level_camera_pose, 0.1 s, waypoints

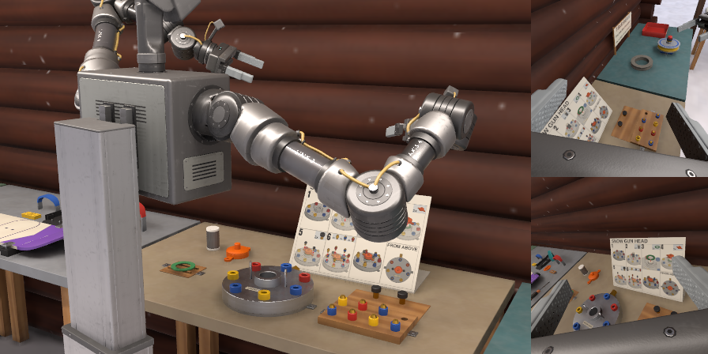R 344 253 1454, -15 24 96, 98 14 11, 110. L -33 127 1775, 93 35 -14, -24 25 -94, 110. Base. Camera 788, 0 23 97, 100 1 0
R586563614485524596598514511110 L492532694593535486476525406110 B500500500

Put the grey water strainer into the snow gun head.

R586563613485523596598514511110 B500500547
